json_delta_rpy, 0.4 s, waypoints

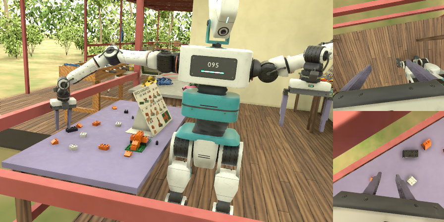R 95 -799 72, -8 -9 -99, -78 62 0, 52. L 330 362 325, 0 0 -100, 0 -100 0, 128. Base. Camera 1428 101 618, -94 -22 -26, -24 97 7

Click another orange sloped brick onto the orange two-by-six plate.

{"right": {"position": {"x": -0.5, "y": 0.0, "z": 0.0}, "rotation": {"roll": 0.0, "pitch": -0.1, "yaw": 0.0}}, "left": {"position": {"x": -0.9, "y": 0.1, "z": 0.3}, "rotation": {"roll": 0.0, "pitch": -0.1, "yaw": 0.0}}, "base": {"forward": 61.0, "left": -0.1, "turn_left": -0.3}}
